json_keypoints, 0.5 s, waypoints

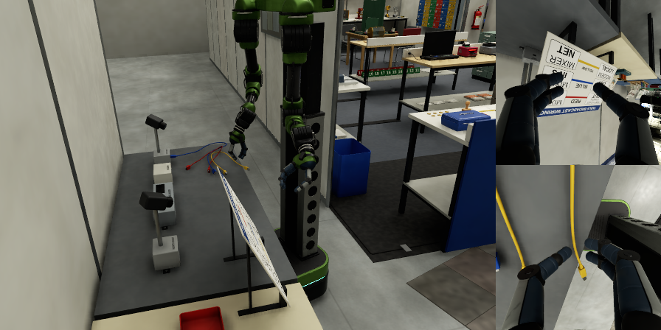R 204 -142 44, 0 0 -100, -99 -11 0, 19, tips 0 -18 146, 12 18 147, -12 18 147. L 346 588 230, 76 31 -57, -37 93 0, 44, tips 0 31 145, 12 -30 146, -12 -30 147. Base. Camera 1042 1612 899, -41 -81 -42, -88 47 -3
{"right": {"points": [204.0, -141.9, 163.9, 223.7, -139.5, 43.9, 184.7, -143.7, 43.9], "thumb": [0.0, -18.4, 145.8], "index": [11.5, 17.7, 146.5], "middle": [-11.5, 18.1, 146.5]}, "left": {"points": [254.8, 551.0, 299.1, 334.2, 617.5, 230.6, 358.1, 558.2, 230.4], "thumb": [0.0, 31.1, 145.5], "index": [11.5, -30.3, 146.2], "middle": [-11.5, -29.6, 146.6]}, "base": [0.0, 0.0, 0.000]}

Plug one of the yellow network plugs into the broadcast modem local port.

{"right": {"points": [211.6, -145.4, 138.2, 229.2, -142.8, 18.3, 194.6, -147.5, 18.2], "thumb": [0.0, -16.3, 145.6], "index": [11.5, 15.5, 146.5], "middle": [-11.5, 15.9, 146.5]}, "left": {"points": [254.0, 551.4, 299.2, 333.3, 617.9, 230.6, 357.2, 558.6, 230.5], "thumb": [0.0, 31.1, 145.4], "index": [11.5, -30.4, 146.1], "middle": [-11.5, -29.7, 146.5]}, "base": [-0.2, 0.1, 0.000]}
